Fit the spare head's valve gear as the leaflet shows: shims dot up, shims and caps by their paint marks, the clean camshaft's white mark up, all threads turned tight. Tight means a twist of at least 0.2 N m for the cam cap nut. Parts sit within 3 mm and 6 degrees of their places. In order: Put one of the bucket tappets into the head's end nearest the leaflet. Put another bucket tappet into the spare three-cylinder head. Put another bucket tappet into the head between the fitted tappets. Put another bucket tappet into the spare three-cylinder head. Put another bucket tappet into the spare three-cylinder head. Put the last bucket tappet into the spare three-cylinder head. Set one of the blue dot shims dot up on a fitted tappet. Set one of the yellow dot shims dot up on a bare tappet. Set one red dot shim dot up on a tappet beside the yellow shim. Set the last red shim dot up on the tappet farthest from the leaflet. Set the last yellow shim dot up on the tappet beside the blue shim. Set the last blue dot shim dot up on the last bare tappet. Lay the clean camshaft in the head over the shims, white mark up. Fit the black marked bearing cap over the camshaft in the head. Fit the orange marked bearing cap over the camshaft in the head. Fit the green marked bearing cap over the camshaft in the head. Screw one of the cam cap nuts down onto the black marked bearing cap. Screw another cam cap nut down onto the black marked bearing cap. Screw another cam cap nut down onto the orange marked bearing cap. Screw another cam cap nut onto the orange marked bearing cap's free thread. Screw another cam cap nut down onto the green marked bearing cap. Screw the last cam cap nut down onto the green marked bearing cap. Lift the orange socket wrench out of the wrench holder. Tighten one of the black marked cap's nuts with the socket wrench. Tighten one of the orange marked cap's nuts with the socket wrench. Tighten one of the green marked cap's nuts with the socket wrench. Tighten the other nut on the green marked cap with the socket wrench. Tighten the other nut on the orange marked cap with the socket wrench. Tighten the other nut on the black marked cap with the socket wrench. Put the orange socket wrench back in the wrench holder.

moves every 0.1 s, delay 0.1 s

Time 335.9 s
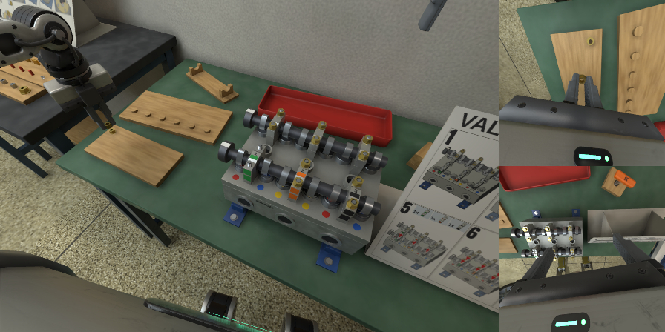C554 R568532326500600500597500475110e600490263 L412597355499600500565501576012e382534290 E514553

L548482482500452499500
L549484482500452499500e508497512
L549484482500452499500e511494516
L549484482499452499500
L549485482499452500500
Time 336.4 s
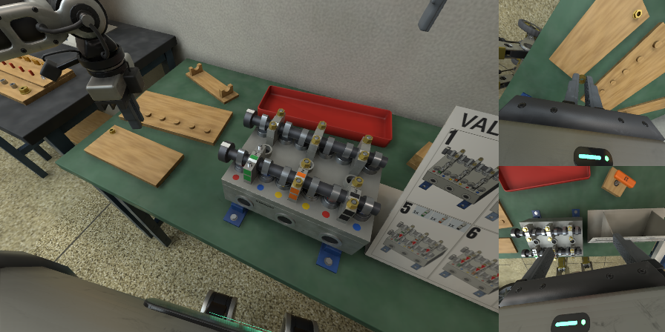C554 R568532326500600500597500475110e600490263 L438587345500600500482500598012e385532295 E514553

L548485482500452500500
L548484482500452500500
L549484482500452499500
L549485482500452499500
L548485482500452499500
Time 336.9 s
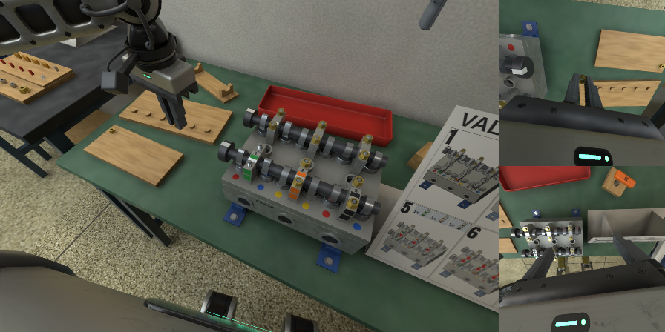C554 R567532326500600500597500475110e600490263 L465579335500600500413500549012e396531307 E514553

Re500499500 L548484483500452500500e537490524
L549485482499452500500e542489523
Re501502501 L549487482500452500500e543489520
L548491482500453499500
L544496484500457499500
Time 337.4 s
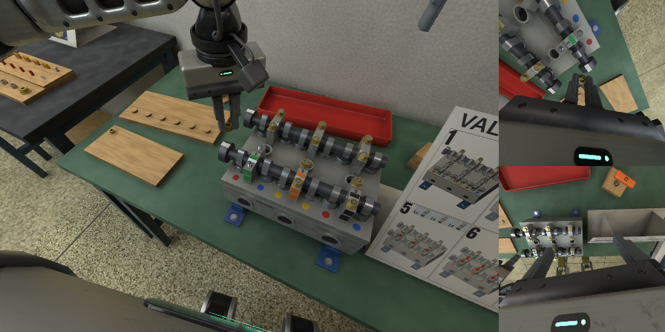C554 R567532326500600500597500475110e600490263 L491571325500600501407500464012e417526319 E514553

L531504488500469499500
L517511493500483500500
L507509497500493500500
hold
L500501500
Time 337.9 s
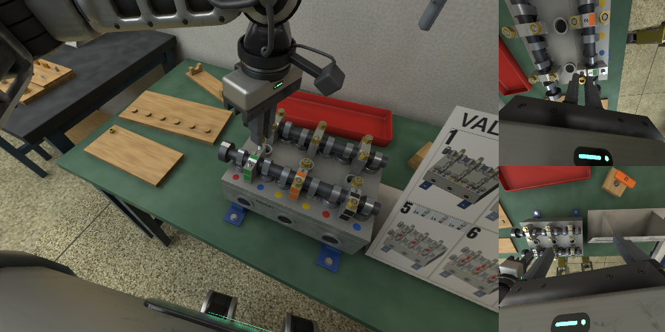C554 R567532326500600500597500475110e600490263 L503574320500600501428500431012e431526323 E514553

hold
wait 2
L500501500
L500503501
L499504501499499500500
L499504500
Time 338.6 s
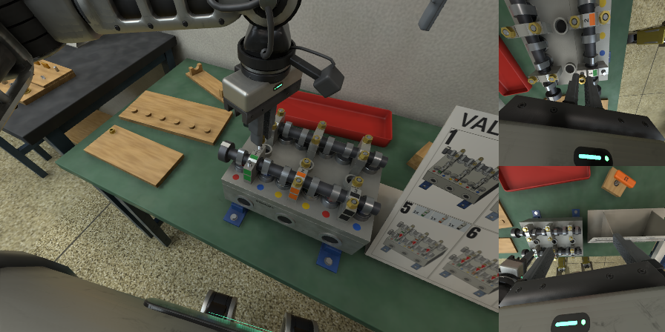C554 R568532326500600500597500475110e600491263 L503574321500600501428500431012e431526323 E514553

L499505500
L500505500
L500505501
L500504500
L500504500
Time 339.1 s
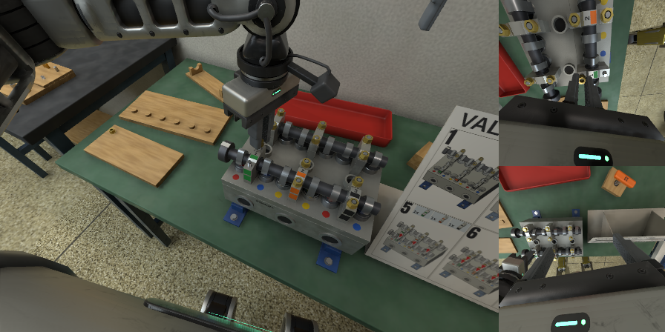C554 R568532326500600500597500475110e600491263 L502577321500600500428500430012e431528323 E514553

hold
hold
hold
L500500500500525500500
L500500500500550500500
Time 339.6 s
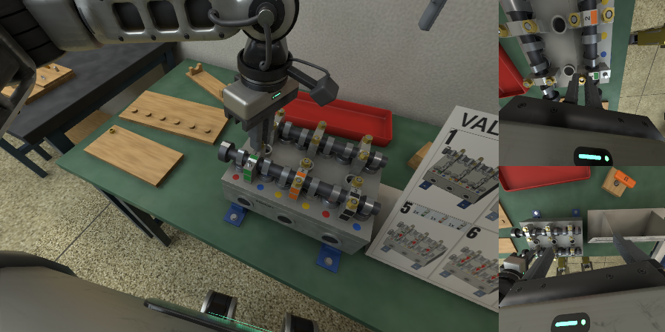C554 R568532326500600500597500475110e600491263 L503578321500600500425500433012e431528323 E514553

L500500500500559500500
L500500500500559500500
L500500500500560500500
L500500500500560500500
L500500500500560500500
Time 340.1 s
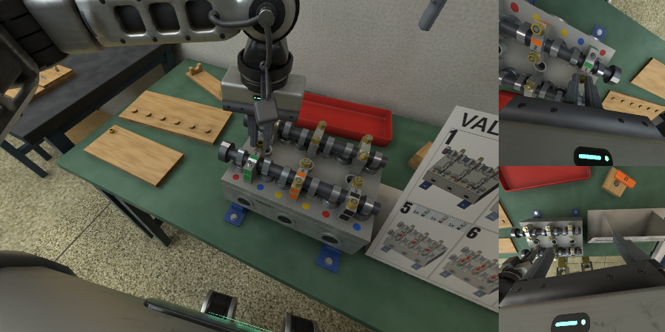C554 R568532326500600500597500475110e600491263 L503578321500600500407500536012e431529323 E514553

L500500500500560500500e499499501
L500500500500560500500
L500500500500560500500
L500500500500560500500
L500500500500560500500
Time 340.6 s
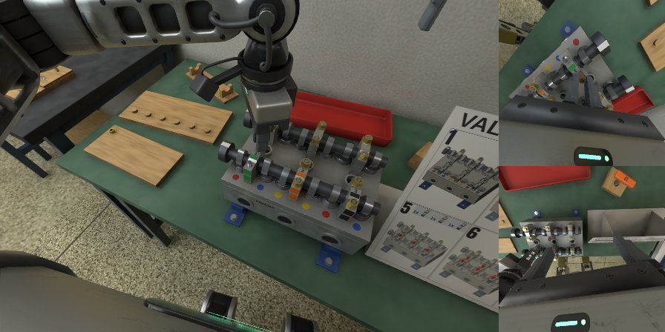C554 R567532326500600500597500475110e600491263 L503578321500600500490500600012e431530323 E514553

L500500500500560500500
L500500500500560500500
L500500500500560500500
L500500501500560500500e499496501
L500500501500560500500
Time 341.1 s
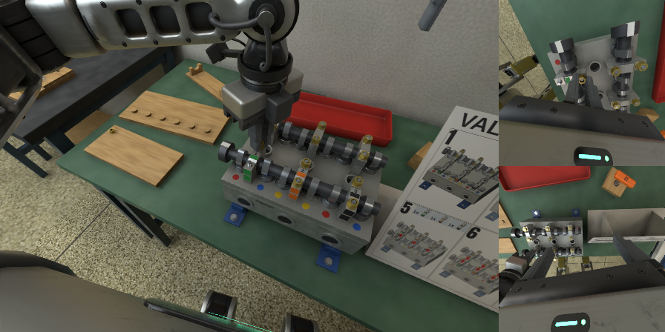C554 R568532326500600500597500475110e600491263 L503578321500600500585500552012e431531323 E514553

L500500501500560500500
L500500501500560500500
L500500501501560500500
L500500501501559500500
L500500501500559500500
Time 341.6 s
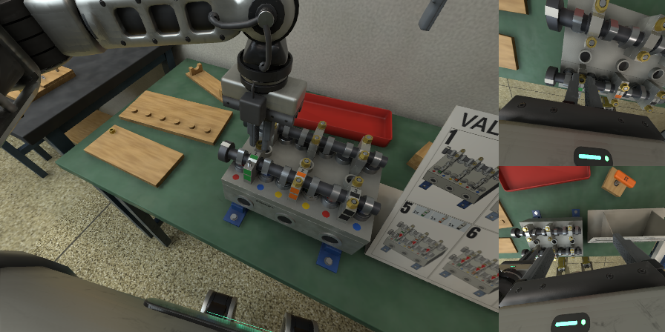C554 R568532326500600500597500475110e600491263 L503578321500600500585500447012e431530323 E514553

L500500501500560500500
L500500500500556500500
L500500500500535500500
L500500500501514500510
L500500500501503500507
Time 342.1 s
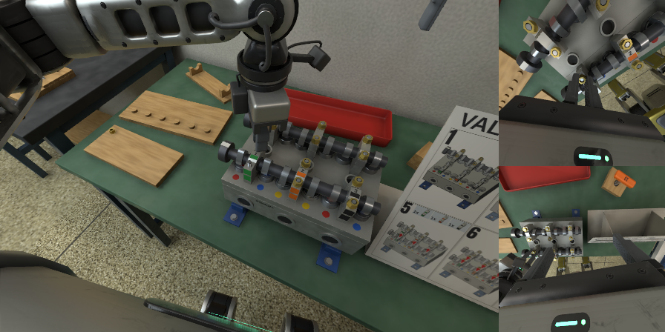C554 R568532326500600500597500475110e600491263 L503578321500600500515500401012e431531323 E514553

L500500500500500500500
hold
L500500500500496500500
L500500500500476500500
L500500500500454500500
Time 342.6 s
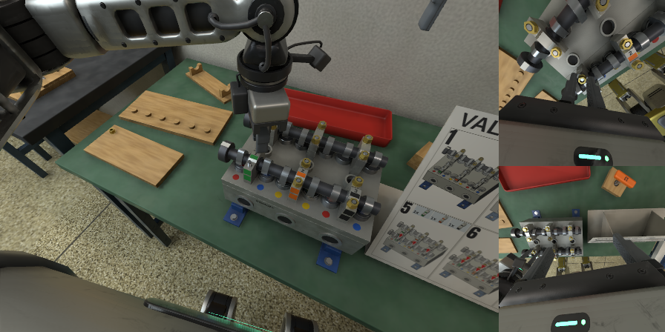C554 R567532326500600500597500475110e600491263 L503578321500600500520500402019e431531323 E514553

L500500500500443500500
L500500500500441500500e499496501
L500500500500441499500
L500500500500441499500
L500500500500442500500
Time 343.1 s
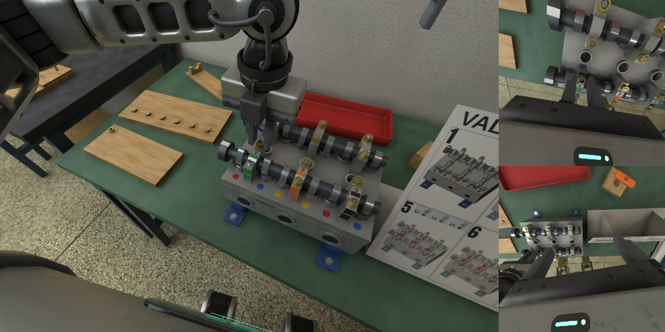C554 R568532326500600500597500475110e600490263 L503578321500600500595500468019e431529323 E514553

L500500500500442500500
L500500500500441500500
L500500500500441500500
L500500500500441500500
L500500500500441499500
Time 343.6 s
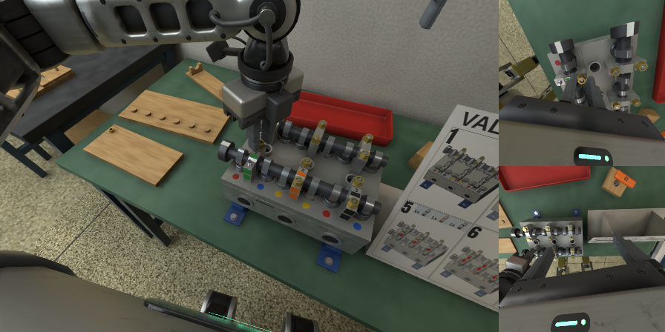C554 R567532326500600500597500475110e600490263 L503578321499600500572500569019e431530323 E514553

L500500500500441499500
L500500500500442500500e499496500
L500500500500442500500
L500500500500441500500
L500500500500441500500
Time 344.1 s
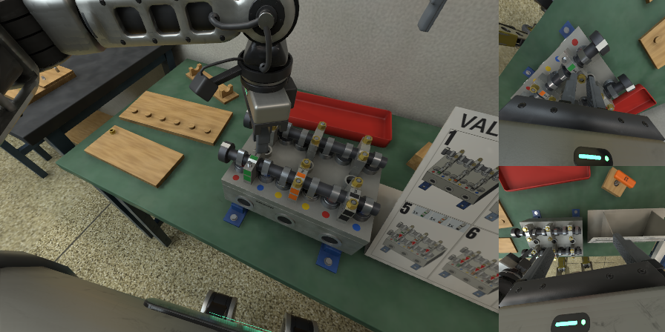C554 R567533326500600500597500475110e600491263 L503579321500600500472500596019e431529323 E514553

L500500500500441500500
L500500500500441500500
L500500500500441500500
L500500500500441500500
L500500500500442500500e499497501
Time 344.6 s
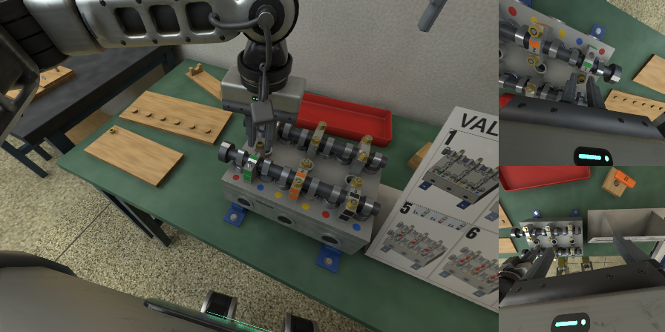C554 R568533326500600500597500475110e601491263 L503578321500600500402500519019e431530323 E514553

L500500500500442500500
L500500500500445500500
L500500500500465500500
hold
L500500500500498500500
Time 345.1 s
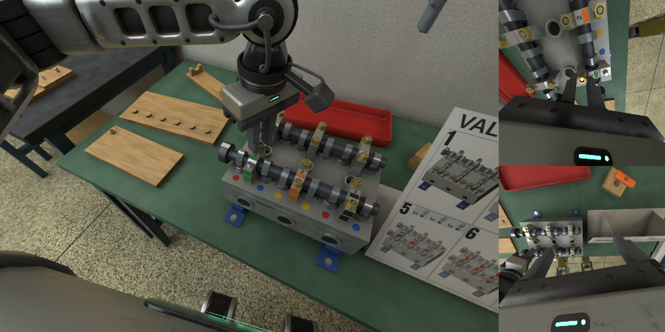C554 R568533326500600500597500475110e601491263 L503579321500600500421500439019e431529323 E514553

hold
hold
L500500500500501500489
hold
L500500500500500500500
hold
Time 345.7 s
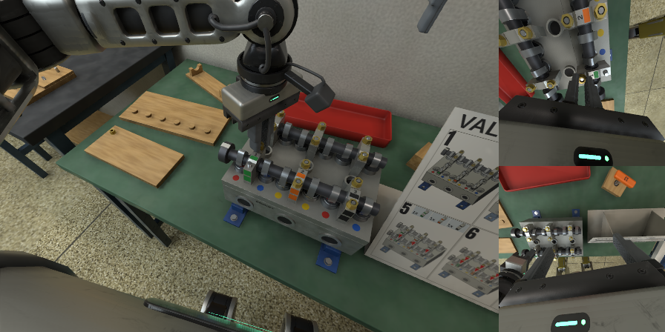C554 R568533326500600500597500475110e601491263 L503579321500600500421500439012e431529323 E514553

L500500500500504500500
L500500500500524500500
L500500500500546500500
L500500500500556500500
L500500500500558500500
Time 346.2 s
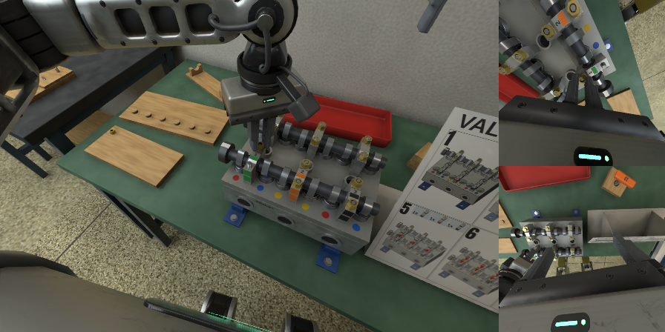C554 R568533326500600500597500475110e601491263 L503579321500600500402500480012e430530323 E514553

L500500500500559500500
L500500500500559500500
L500500500500559500500
L499500500500559500500
L499500500500559500500
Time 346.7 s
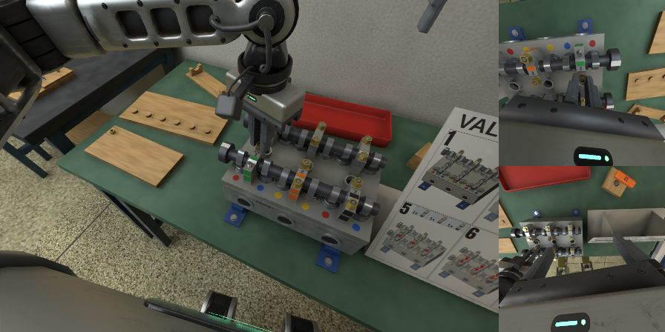C554 R568533326500600500597500475110e601491263 L503579321500600500437500577012e431531323 E514553

L499500500500559500500
L499500500500558500500e500496501
L499500500500558500500
L499500500501559500500
L499500501501559500500
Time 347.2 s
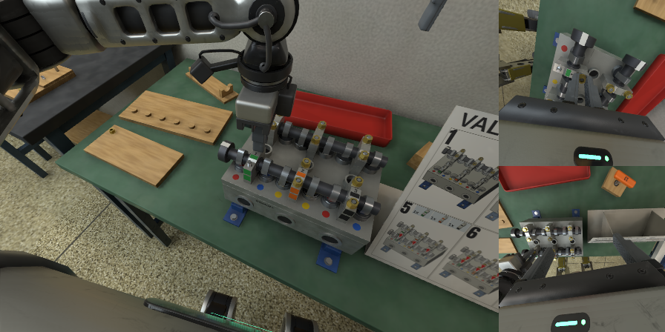C554 R568532326500600500597500475110e600491263 L503578321500600500539500592012e431530323 E514553

L499500501500559500500
L499500501500559501500
L499500501500558501500
L499500501500558500500
L500500501501559500500
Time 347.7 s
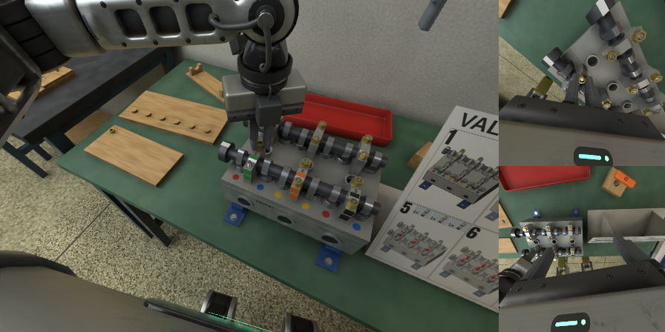C554 R567532326500600500597500475110e600491263 L503578321500600500600500508012e431530323 E514553

L500500501501559500500
L500500501500559500500
L500500501500559500500
L500500501501558500500
L500500501501554500500
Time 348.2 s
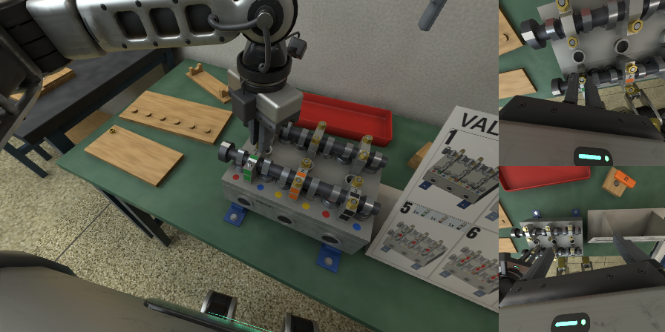C554 R567532326500600500597500475110e600491263 L502579321500600500553500415012e431531323 E514553

L500500501500535500500
L500500501500513500510
L500500500500502500507
hold
hold
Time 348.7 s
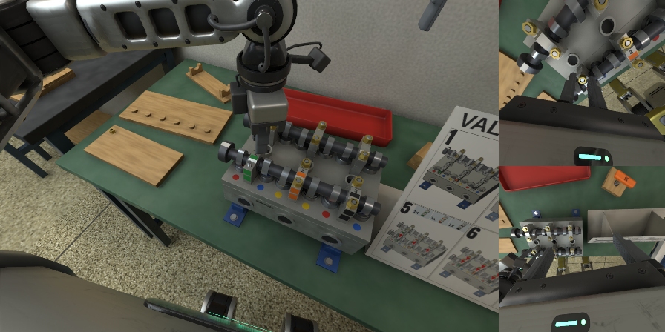C554 R568532326500600500597500475110e600491263 L502579321500600500514500401019e430531323 E514553

L500500500500496500500
L500500500500476500500e499496500
L500500500500454500500
L500500500500443500500
L500500500500441500500
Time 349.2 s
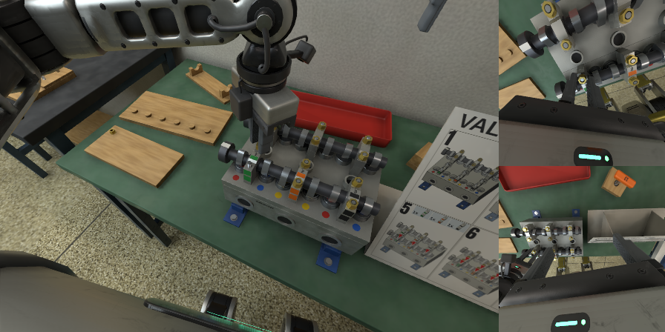C554 R567533326500600500597500475110e601491263 L502579321500600500556500417019e430531323 E514553

L500500500500441500500
L500500500500442500500
L500500500500442500500
L500500500500441500500e500496501
L500500500500441500500
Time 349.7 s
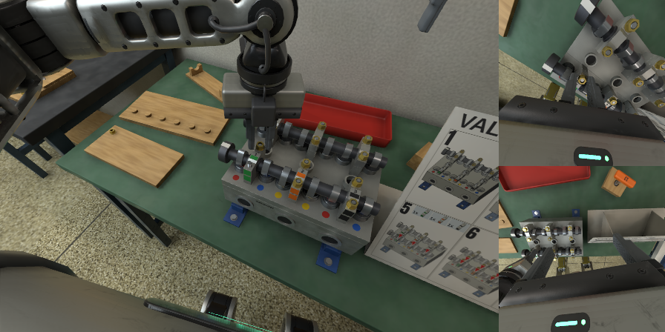C554 R568533326500600500597500475110e601491263 L502579321500600500599500511019e431531323 E514553

L500499500500441500500
L500499500500441500500
L500500500500441500500
L500501500500441499500
L500500500500441499500
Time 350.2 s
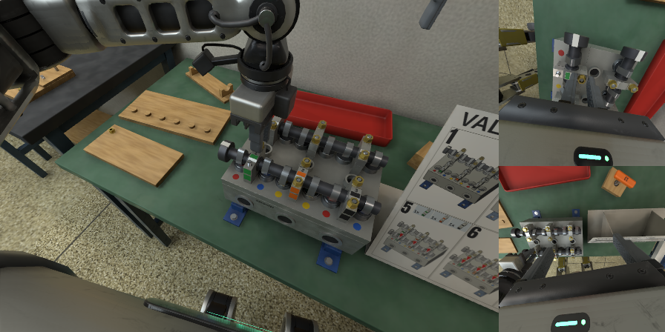C554 R568532326500600500597500475110e600490263 L502578321499600500536500593019e431529323 E514553

L500500500500442500500
L500500500500442500500
L500500500500441500500
L500500500500441500500
L500500500500441500500e500497501
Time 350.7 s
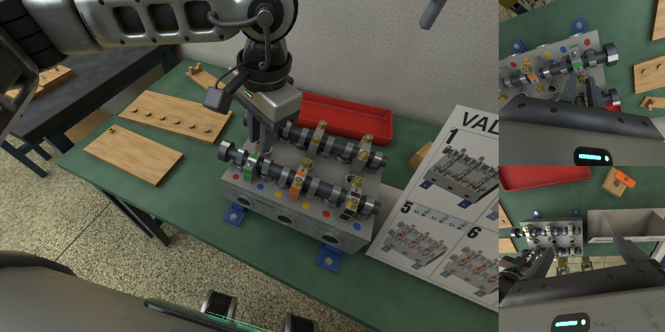C554 R567532326500600500597500475110e600490263 L502578321500600500434500575019e430530323 E514553

L500500500500441500500
L500500500500441500500
L500501500500442500500
L500500500500442500500
L500500500500445500500
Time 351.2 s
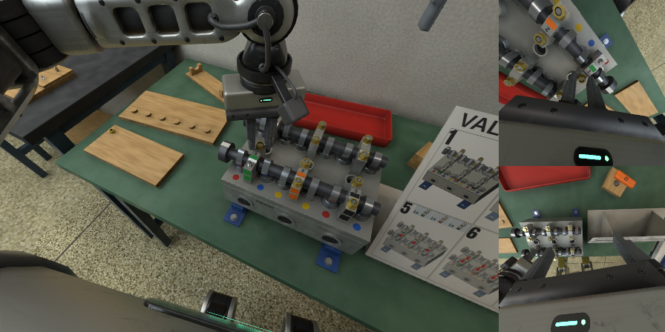C554 R567532326500600500597500475110e600491263 L502579321500600500403500476019e430529323 E514553

L500500500500465500500
hold
L501500500500498500500
hold
L500500500
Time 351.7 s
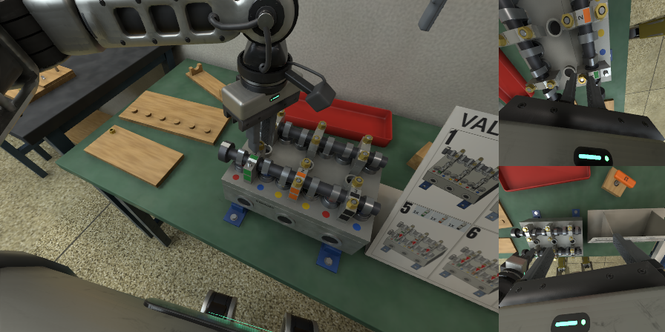C554 R568532326500600500597500475110e601491263 L503579321500600500421500438019e431530323 E514553

L499500500500500500489
hold
hold
hold
L500500500500505500496
L500500500500525500500
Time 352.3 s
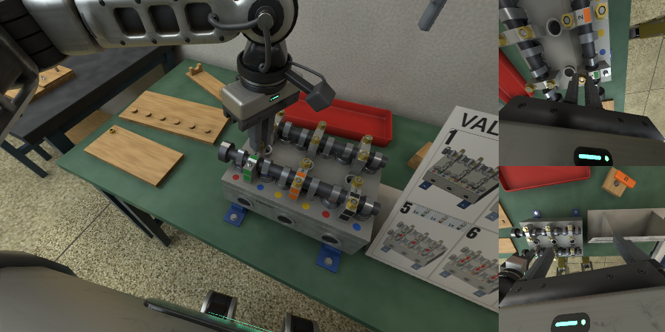C554 R568532326500600500597500475110e600491263 L502579321500600500421500438012e430530323 E514553

L500500500500546500500e500498501
L500500500500556500500
L500500500500558500500
L500500500500559500500
L500500500500559500500
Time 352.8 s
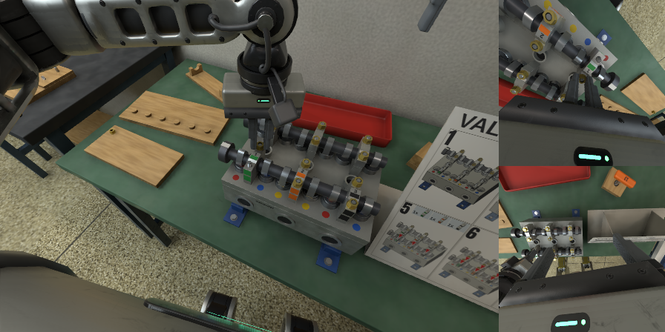C554 R567533326500600500597500475110e601491263 L503579321500600500401500512012e430530323 E514553

L500500500500559500500
L499500500500559500500
L499500500500558500500
L499500500500558500500
L499500500500559500500
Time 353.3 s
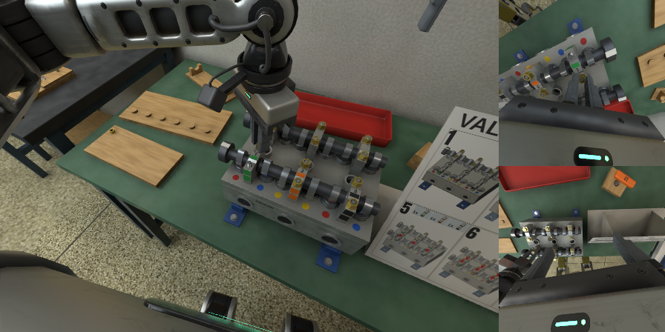C554 R567533326500600500597500475110e600491263 L503579321500600500465500594012e430531323 E514553

L499500500501559501500
L499500500501559501500
L499500501500559500500e499497500
L499500501500559500500
L499500501500558500500
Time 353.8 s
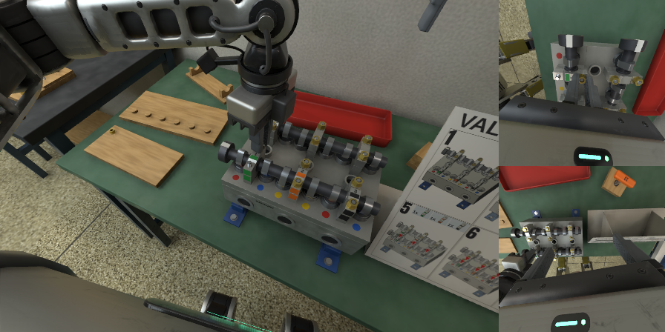C554 R568533326500600500597500475110e600491263 L503579321500600500567500574012e431530323 E514553

L499500501500558501500
L499500501501559500500
L500500501501559500500
L500500501500558500500
L500500501500558501500
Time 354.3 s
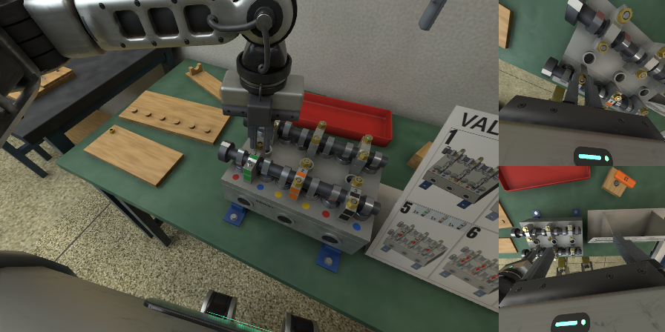C554 R567532326500600500597500475110e600490263 L503579321500600500597500475012e430531323 E514553

L500500501500559500500
L500500501501559500500
L500500501501555500500
L500500501500535500500
L500500501500513500510
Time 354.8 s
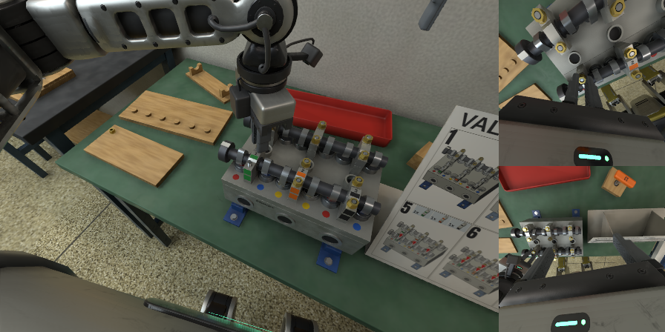C554 R567532326500600500597500475110e600490263 L502579321500600500525500403012e431531323 E514553

L500500500500502500506
hold
hold
L500500500500496500500
L500500500500475500500e499497500
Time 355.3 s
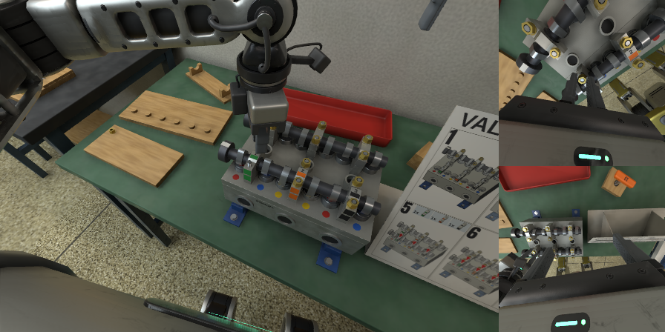C554 R568532326500600500597500475110e600490263 L502579321500600500513500401018e431531323 E514553

L500500500500454500500
L500500500500444500500
L500500500500441500500
L500500500500441500500
L500500500500441500500
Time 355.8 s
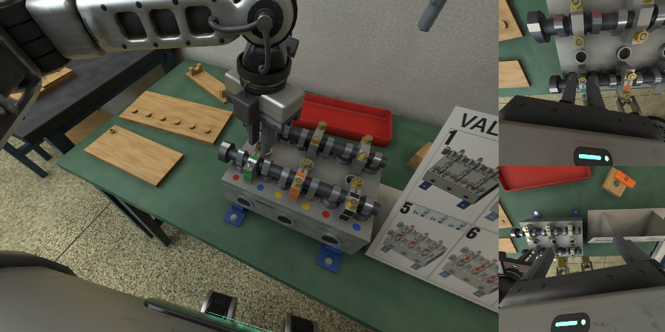C554 R567533326500600500597500475110e601491263 L502579321500600500580500440018e431531323 E514553

L500500500500441500500e500496501
L500500500500441500500
L500499500500442500500
L500499500500442500500
L500500500500441500500
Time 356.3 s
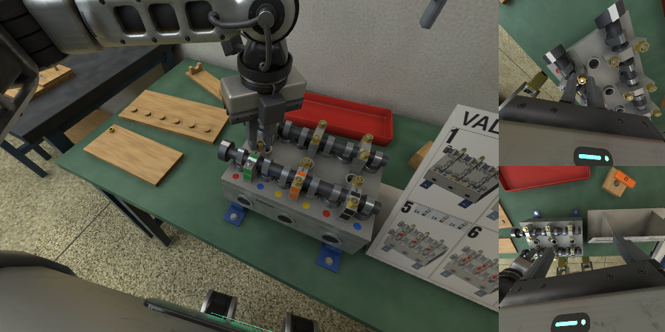C554 R568532326500600500597500475110e600490263 L502578321500600500591500543018e431529323 E514553

L500501500500441500500
L500500500500441500500
L500500500500441500500
L500500500500441500500
L500500500500441500500
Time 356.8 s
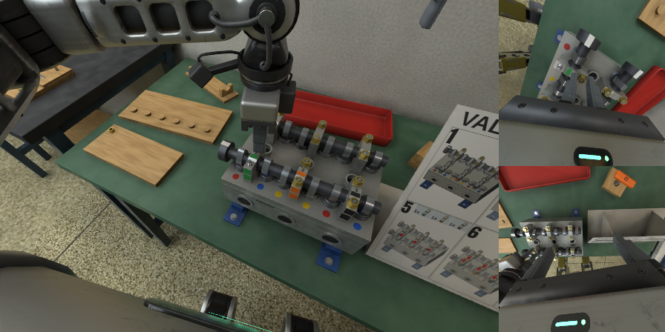C554 R567532326500600500597500475110e600490263 L502578321499600500504500600018e431530323 E514553

L500500500501442500500
L500500500501442500500
L500500500500441500500
L500500500500441500500e499496500
L500500500500441500500
